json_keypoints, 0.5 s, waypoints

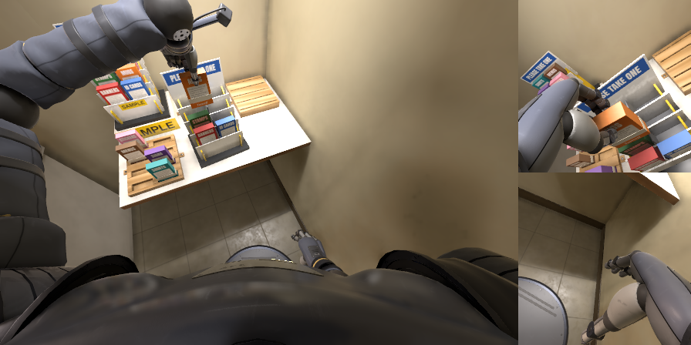R 174 -143 751, -6 11 -99, 100 8 -5, 96, tips 15 -12 123, 21 106 124, 4 106 125, -13 107 122, -28 104 102. L 615 184 1138, 11 5 -99, -89 -43 -12, 20, tips 15 -28 124, 24 -63 126, 6 -64 125, -10 -42 56, -22 -42 51. Base. Camera 117 -1 1436, 50 -1 -87, -2 -100 0
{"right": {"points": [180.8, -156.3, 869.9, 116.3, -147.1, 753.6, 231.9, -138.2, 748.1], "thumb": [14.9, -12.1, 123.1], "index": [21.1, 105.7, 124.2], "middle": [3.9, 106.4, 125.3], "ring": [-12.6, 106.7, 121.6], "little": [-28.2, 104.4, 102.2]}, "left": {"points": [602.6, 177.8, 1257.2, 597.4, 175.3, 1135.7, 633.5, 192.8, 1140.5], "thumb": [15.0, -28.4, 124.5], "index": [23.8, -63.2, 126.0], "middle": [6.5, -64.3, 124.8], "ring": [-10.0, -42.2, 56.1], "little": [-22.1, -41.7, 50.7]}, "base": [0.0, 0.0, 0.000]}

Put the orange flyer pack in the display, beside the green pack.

{"right": {"points": [180.6, -156.4, 869.9, 116.2, -147.1, 753.6, 231.7, -138.2, 748.1], "index": [21.1, 105.6, 124.3]}, "left": {"points": [635.5, 129.8, 1198.5, 637.0, 130.8, 1077.8, 660.0, 142.0, 1080.9], "thumb": [17.3, -43.5, 120.4], "index": [22.4, -54.0, 123.4], "middle": [6.2, -58.6, 122.8], "ring": [-10.4, -41.7, 56.8], "little": [-21.5, -41.9, 51.3]}, "base": [-0.2, 0.0, 0.000]}
